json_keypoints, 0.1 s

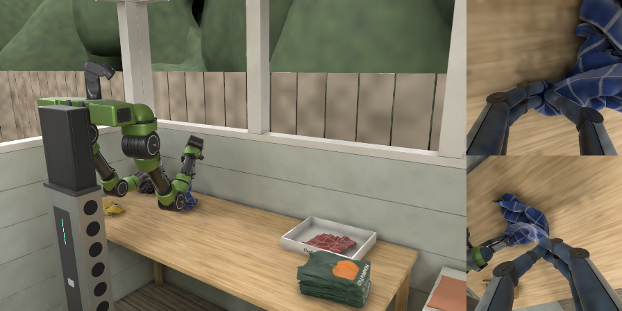R 558 -10 1011, 2 11 -99, -37 -92 -11, 0, tips 0 -5 146, 12 1 147, -12 3 148. L 572 195 815, -6 -22 -97, -21 -95 23, 2, tips 0 9 143, 12 -10 144, -12 -11 143. Base. Camera -909 -1473 1659, 76 60 -25, 61 -79 -2
{"right": {"points": [555.6, -22.7, 1129.9, 562.0, -0.9, 1011.7, 554.6, -19.3, 1009.6], "thumb": [0.0, -5.3, 145.7], "index": [11.5, 0.9, 146.7], "middle": [-11.5, 3.2, 147.7]}, "left": {"points": [579.4, 221.5, 932.3, 570.1, 184.1, 818.0, 574.7, 205.3, 812.9], "thumb": [0.0, 9.1, 142.5], "index": [11.5, -9.5, 143.6], "middle": [-11.5, -10.9, 143.4]}, "base": [0.0, 0.0, 0.000]}

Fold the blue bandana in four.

{"right": {"points": [555.8, -22.8, 1129.8, 562.2, -0.9, 1011.5, 554.8, -19.4, 1009.4], "thumb": [0.0, 4.9, 141.0], "index": [11.5, -6.7, 143.2], "middle": [-11.5, -6.9, 143.1]}, "left": {"points": [577.7, 213.7, 930.2, 570.1, 184.2, 813.4, 575.7, 210.0, 809.6], "thumb": [0.0, 10.4, 143.2], "index": [11.5, -12.5, 145.6], "middle": [-11.5, -13.2, 144.5]}}
